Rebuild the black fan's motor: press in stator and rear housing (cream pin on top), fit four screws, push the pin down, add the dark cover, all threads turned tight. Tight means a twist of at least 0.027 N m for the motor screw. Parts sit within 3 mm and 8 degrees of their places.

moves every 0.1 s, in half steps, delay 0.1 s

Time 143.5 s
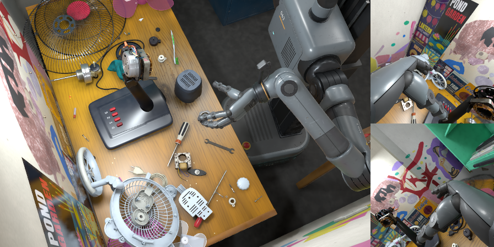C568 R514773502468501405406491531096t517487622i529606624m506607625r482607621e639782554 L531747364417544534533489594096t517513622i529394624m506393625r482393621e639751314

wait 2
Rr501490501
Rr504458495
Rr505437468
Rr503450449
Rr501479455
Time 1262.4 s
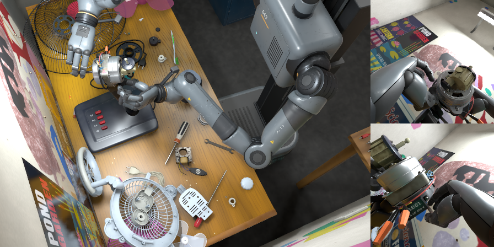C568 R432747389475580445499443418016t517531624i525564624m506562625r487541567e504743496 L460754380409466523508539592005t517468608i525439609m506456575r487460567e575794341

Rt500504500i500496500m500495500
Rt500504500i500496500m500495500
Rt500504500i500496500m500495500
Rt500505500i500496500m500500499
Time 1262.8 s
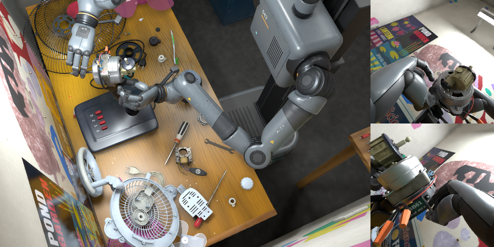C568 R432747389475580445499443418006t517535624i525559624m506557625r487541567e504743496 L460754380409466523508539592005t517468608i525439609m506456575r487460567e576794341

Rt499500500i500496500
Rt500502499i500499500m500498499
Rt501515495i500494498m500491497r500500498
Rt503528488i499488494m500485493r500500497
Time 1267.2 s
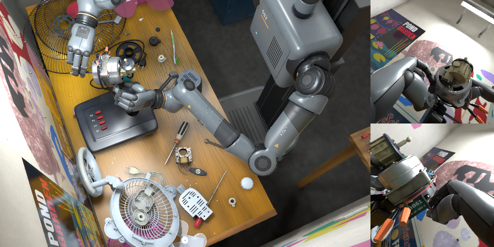C568 R432747389474580445499443418000t517539623i524555624m506556624r486542557e504744496 L457754380410473533519545587001t518467606i525444608m506456569r487459562e576791338

Lt500503501i500496500m500500501r500500501
Rt506533482m500483491 L501498498502500501500t500499501m500500503r500501503
Lm500500504r500501503
L502498501503498499500t500498500i500502500m500500505r500501504
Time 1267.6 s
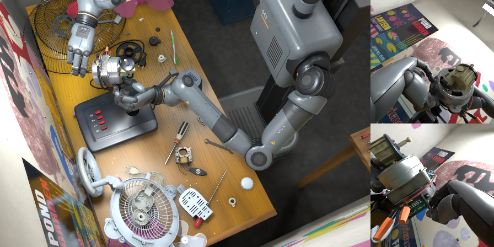C568 R432747389474580445499443418000t517539623i524555624m506555624r486542557e504744496 L457755380410468530518536592006t518470608i525440608m506456571r487459564e576792339

L500498504511490493500t500495500i500504500m500500503
L499496506518484485500t500495500i500504500e481504524
L497496505513486487500i500504500
L497494501504492493500t500497500i499504500
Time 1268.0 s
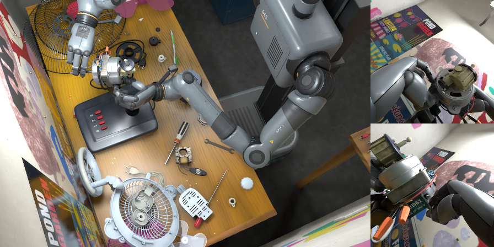C568 R432747390474580445499443418000t517538623i524555624m506555624r486542557e504743496 L457755381406472521513526596000t517466607i525443609m506456575r487460567e573793343

R501496498 Li500499500
L497496501496500500500t500497501i500499500
L496496500479502499500t500497501
L498494496461504499500t500497501
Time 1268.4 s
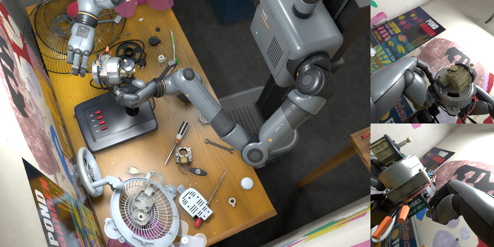C568 R432747390474580445499443418000t517538623i524555624m506555624r486542557e504743496 L457754381405474520512528595000t517463607i525443609m506456575r487460567e573792342

L496494495450506498500t500497501
L498492496447508498500t500499500i500503499r500500499
R503496499500500500500 L497490498447508498500t500497498i499505497m500500498r500500498
L497490501449508499500i499506497m500500497r500500497e510452457
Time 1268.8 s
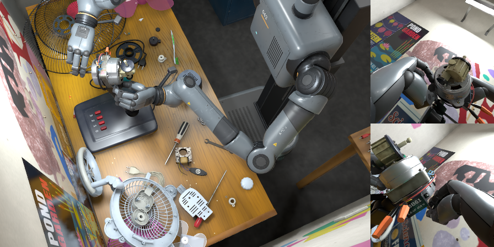C568 R432747389474580445499443418000t517538623i524555624m506555624r486542557e504743496 L457755380406484531517559579000t518463608i525443609m506456575r487460567e577785332

L498490503468506499500t501495498m500500497r500500497
R503496502 L500492504t501494498i500504499m500500497
L500494504497500501500t501493497i500504498m500500497r500499498
hold
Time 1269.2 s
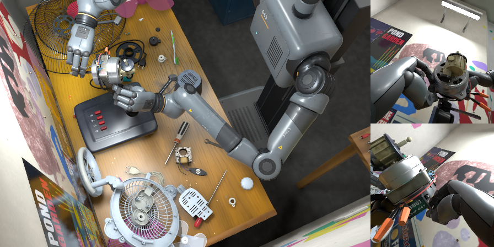C568 R432747389474580446499443418000t517538623i524555624m506555624r486542557e504743496 L457754379407491537519572567000t518463607i525446608m506456571r487460563e578781328

Lt501492496i500505497m500500498r500499498
Lt501493497i500504498m500500499
L499492506497500501500t500498499i500502499m500500501r500501500
L500492507502502501500t500501500i500499500m500500501r500501501
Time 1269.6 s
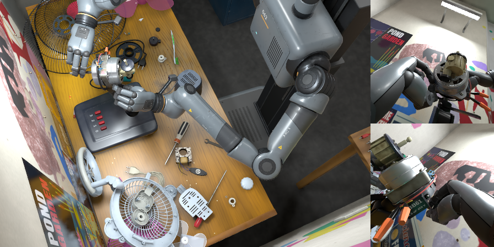C568 R432747389474580446499443418000t517538623i524555624m506555624r486542557e504743496 L457754379407491536519572566000t517463607i525446607m506456569r487459561e578781328

L501496505526504504500t500502500i500498500
L503500507551504508500t500502500i500497500
L503502507561504511500t500503501i500496501
L503504507558504512500t500503501i500497501
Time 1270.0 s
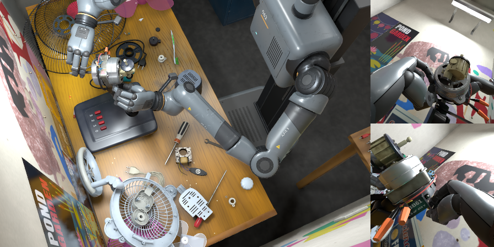C568 R432747389474580446499443418000t517538623i524555624m506555624r486542557e504743496 L457754380409479535519555582000t517465607i525444607m506456569r487460562e577789335

L502502504538502507500t500503501i500497501
L502500501515500502500i500499500
R503496499 L504498498i500499500m500500502r500500502
Le499494495
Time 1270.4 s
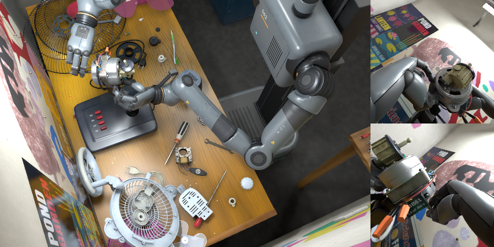C568 R432747390474580446499443418000t517538623i524555624m506555624r486542557e504743496 L457754380410468530518535592003t517468607i525441608m506456570r487460562e576792340

hold
Lm500500502r500500501
Li500499501r500500502
Lm500500502
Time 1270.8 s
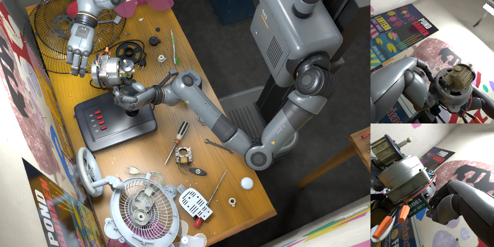C568 R432747389474580446499443418000t517538623i524555624m506555624r486542557e504743496 L457754380410468530518535592004t517468608i525440608m506456572r487460564e575792339

L503496499m500500502
L504496500r500500501
R503496502 L503496502
hold
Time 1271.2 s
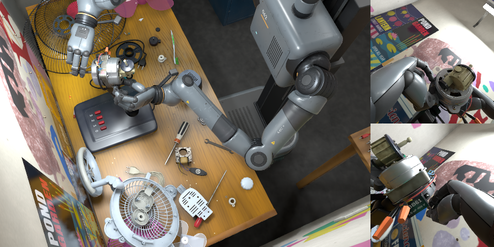C568 R432747389474580446499443418000t517538623i524555624m506555624r486542557e504743496 L457754380410468530518535592004t517468608i525440609m506456574r487460566e576792339

Rt506533483i499483492m500484492
hold
L500498500507498497500t500495500i499505500
L496498500516492489500
